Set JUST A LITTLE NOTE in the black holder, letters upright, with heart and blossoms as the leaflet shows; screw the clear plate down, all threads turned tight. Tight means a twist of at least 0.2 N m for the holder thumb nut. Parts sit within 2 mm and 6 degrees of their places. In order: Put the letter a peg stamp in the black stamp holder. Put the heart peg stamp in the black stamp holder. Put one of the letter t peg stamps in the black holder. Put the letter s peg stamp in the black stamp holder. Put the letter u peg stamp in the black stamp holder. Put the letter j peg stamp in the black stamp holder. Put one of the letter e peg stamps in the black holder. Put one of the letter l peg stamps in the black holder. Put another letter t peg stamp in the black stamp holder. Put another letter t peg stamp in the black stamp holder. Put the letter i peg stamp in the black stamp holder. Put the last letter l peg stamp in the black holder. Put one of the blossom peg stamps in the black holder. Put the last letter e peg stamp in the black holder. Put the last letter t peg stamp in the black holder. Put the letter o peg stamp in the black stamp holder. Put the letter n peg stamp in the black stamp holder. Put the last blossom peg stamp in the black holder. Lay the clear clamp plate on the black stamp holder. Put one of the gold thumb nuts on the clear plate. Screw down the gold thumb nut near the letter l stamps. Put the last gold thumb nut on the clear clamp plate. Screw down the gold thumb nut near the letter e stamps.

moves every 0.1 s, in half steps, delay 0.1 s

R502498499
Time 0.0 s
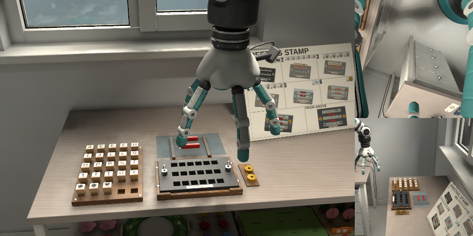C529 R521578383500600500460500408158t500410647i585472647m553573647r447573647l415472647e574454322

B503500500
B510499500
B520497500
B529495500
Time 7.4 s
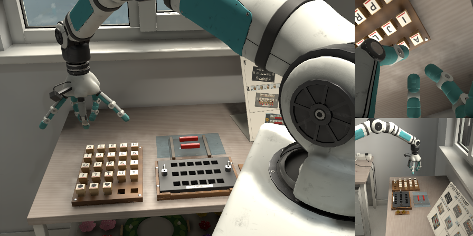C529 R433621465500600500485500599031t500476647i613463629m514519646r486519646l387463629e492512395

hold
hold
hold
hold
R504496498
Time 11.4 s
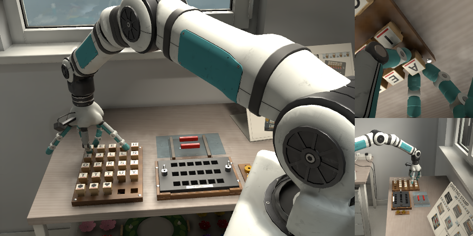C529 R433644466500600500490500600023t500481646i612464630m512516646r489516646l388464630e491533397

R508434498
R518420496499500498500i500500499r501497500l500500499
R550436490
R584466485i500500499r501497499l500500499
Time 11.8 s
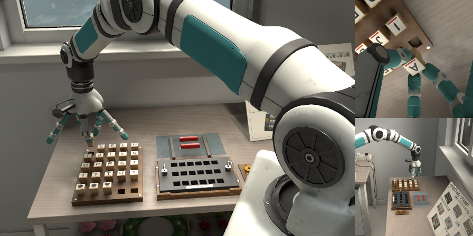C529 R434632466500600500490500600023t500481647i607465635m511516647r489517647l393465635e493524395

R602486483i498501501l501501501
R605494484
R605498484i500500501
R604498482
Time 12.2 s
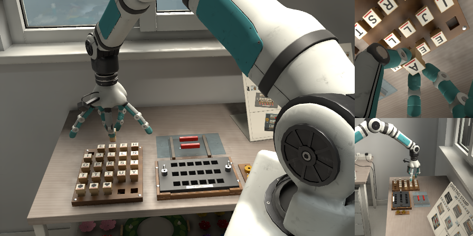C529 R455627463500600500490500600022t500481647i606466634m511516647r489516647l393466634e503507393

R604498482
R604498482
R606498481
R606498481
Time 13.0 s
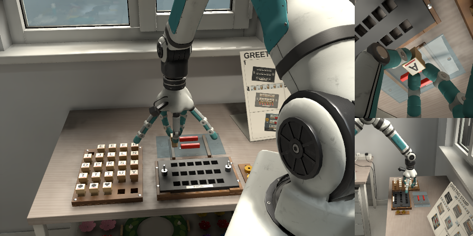C529 R500627456500600500490500600023t500481647i607465635m511516647r489516647l394466635e524490390

R601502484
R592510483
R563528488
R534544493
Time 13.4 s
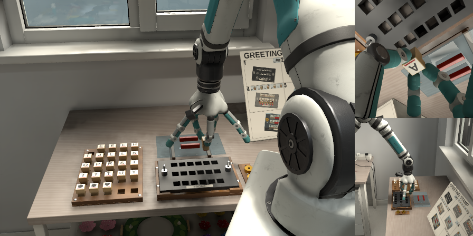C529 R522628452500600500490500600023t500481647i607465635m511516647r489516647l394466635e535487389

R514542496
R504528498
R499514498
hold
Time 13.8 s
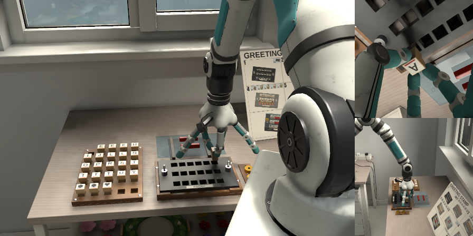C529 R526637451500600499490501600023t500481647i607465635m511516647r489516647l394466635e536491394

hold
hold
R501500497500502500500
R501502497500506500500
R502504499
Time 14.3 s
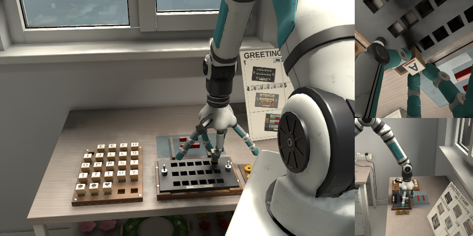C529 R526638451500600499491501600023t500481647i607465635m511516647r489516647l394466635e536491394

R500508500
R499516498501498502500
R501520497501494502500
R501520497
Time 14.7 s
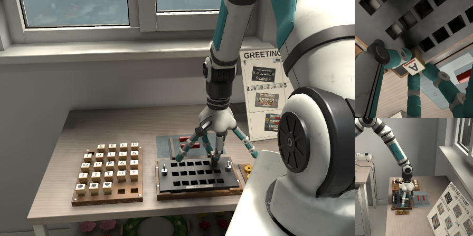C529 R526640451500600500492500600023t500481647i607465635m511516647r488516647l394466635e536493396

R500516500502498499500
R499510498
R501504497
hold
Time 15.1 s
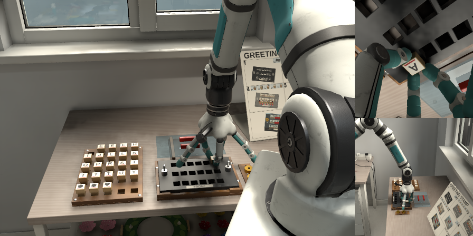C529 R526644451500600500490500600023t500481647i607465635m511516647r488516647l394466635e535495398

hold
Rt500503499
Rt500501500m500499500r500499500
Rt500499500m500501500r500501500
Rm501501500
Rt500499500r499501500
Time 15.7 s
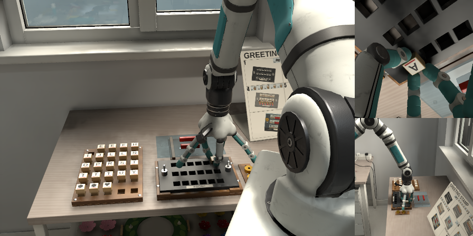C529 R526644451500600500490500600023t500481647i607465635m511516647r488516647l394466635e535495398

Rt500499500m501501500
Rt500496500m502503500r497503500
Rt500495500m502503500r497504500
Rt500495500m501502500
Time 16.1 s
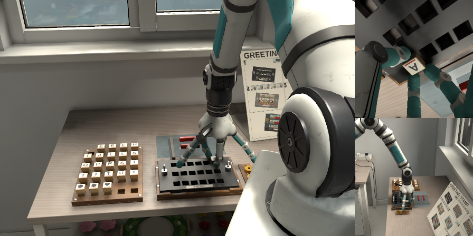C529 R526644451500600500490500600028t500478647i607465635m513518647r487518647l394466635e535495398

Rr499501500
R499496498t500498500
R499480498
R496462497t500501500i502499498l498499498
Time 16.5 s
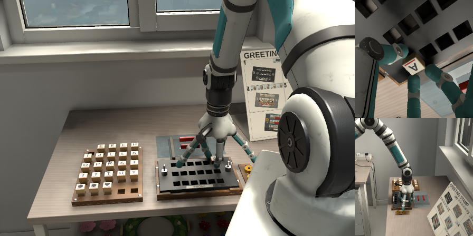C529 R526644451500600500490500600034t500474647i607465635m513520647r485520647l394466635e535495398

R480446490t500502500i504499496m500499500l496498496
R458440482i505498496r501499500l495498496
R432458468i504499496
R411482462l497499498
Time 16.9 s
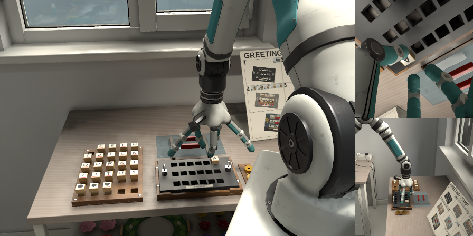C529 R522634450500600500490500600032t500476647i610464632m514519647r485520647l390465632e534488391

R403498458i502499499
R401500458
R403502459
R403502459
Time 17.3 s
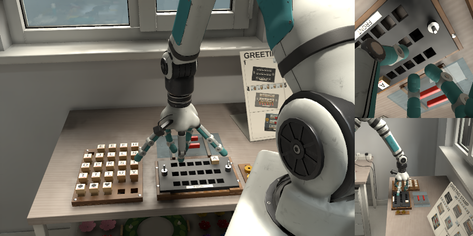C529 R501632441501600500490500600031t500476647i612463629m513519647r486519647l387464629e523486386

R403502459
R403500459
R403500458
R403502459
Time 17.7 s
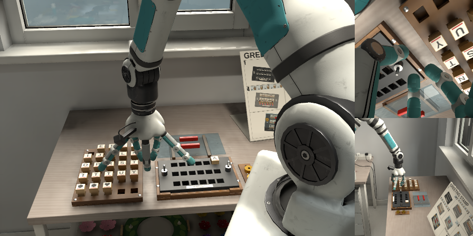C529 R479633432501600501490500600031t500476647i613463629m513519647r486519647l387464630e512488382

R408506459
R414512463
R439528474
R466542485
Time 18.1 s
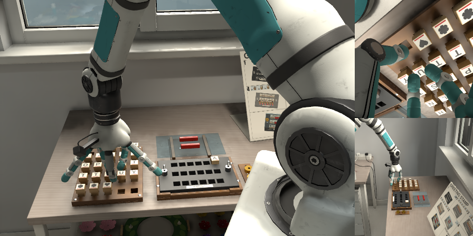C529 R457635423501600501490500600031t500476647i613463629m513519647r486519647l387464630e501492378

R488540493
R496528497
R503514501
R503504501
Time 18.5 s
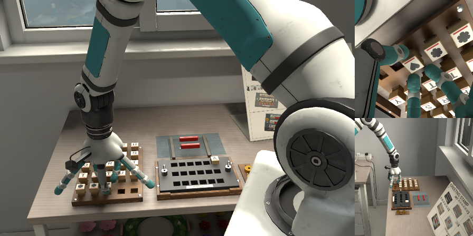C529 R454643422500600500490500600031t500476647i613463629m513519647r486519647l387464630e496497379

R502498499
hold
Rt500503500m499498500r502498500
R502500499t500506500m497496500r503495500
R502502499t500506500m497495500r503495500
Rt500502499m499499499r501498499
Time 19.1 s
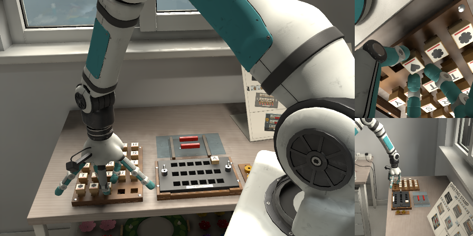C529 R454644422500600500490500600027t500479647i613463629m513517647r488517647l387464630e496498380

Rt500502498i498501502m499498498r501498498l501500501
Ri496501504l502501502
R502496499t500504499i496502504r502498499l503501502
R502480499i495502504m499498500l503501502
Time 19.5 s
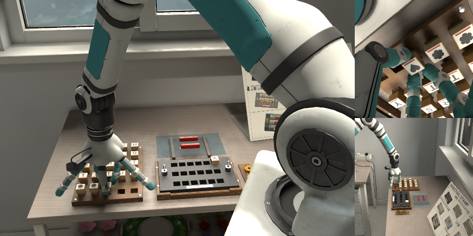C529 R454644422500600500490500600023t500480646i611464631m511516646r489516646l388464630e496498380

R503460501i498501502l502500502
R506434504i498501502r501497499l503501503
R517420508
R549438519i500500499l501501501
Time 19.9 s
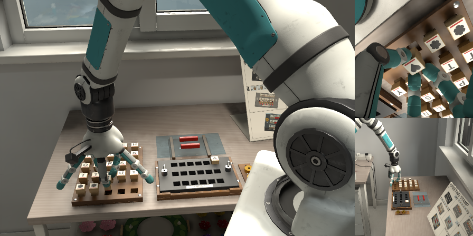C529 R454636422500600501490499600023t500481647i608465634m511516647r489516647l391465633e499493377

R580468533
R597488541i499500500
R597496542
R597500542
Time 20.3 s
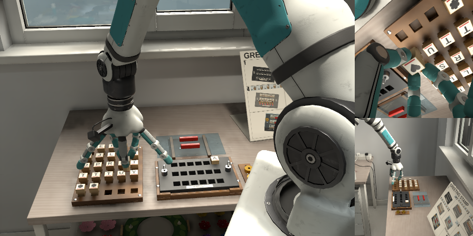C529 R469627428500600500490500600023t500481647i607466634m511516647r489516647l393466634e509486377

R598498540
R598498540
R598498540
R599498542
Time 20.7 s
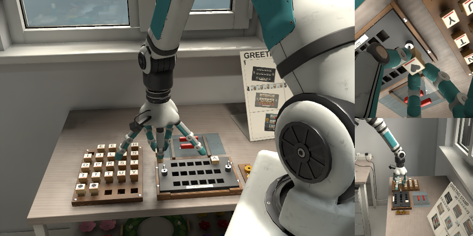C529 R490627438499600500490500600023t500481647i606466635m511516647r489516647l392466634e520484382

R597500542
R594504540
R587510534
R562526524
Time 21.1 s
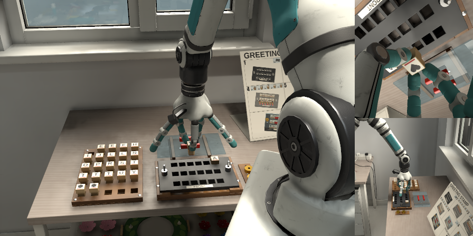C529 R512628447499600500490500600023t500481647i606466635m511516647r489516647l392466634e530485386

R533542513
R511542504
R502530499
R501514497
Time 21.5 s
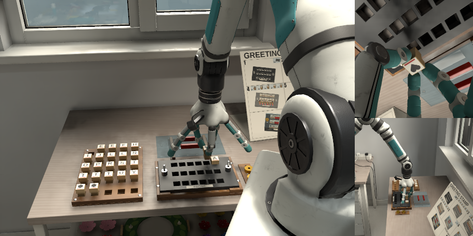C529 R520634451500600500490500600023t500481647i606466635m511516647r489516647l392466634e533490393

hold
hold
R499500498500502500500
R499504498500504500500
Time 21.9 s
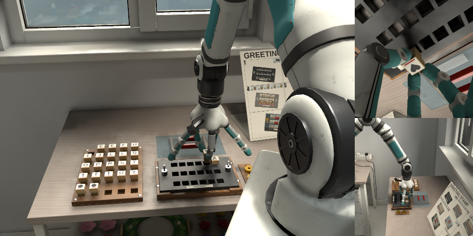C529 R521638451500600500490500600023t500481647i606466635m511516647r489516647l392466634e533491394

R499506498
R499508498
R499514498500498500500
R502520499500496500500
